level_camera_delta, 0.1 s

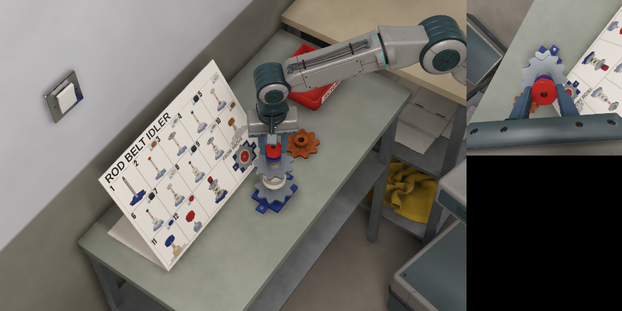R 4 1435 1088, 0 100 0, -100 0 -5, 38. Camera 1621, -5 80 60, 100 6 0

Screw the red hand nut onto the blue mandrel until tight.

R500499499500518501486
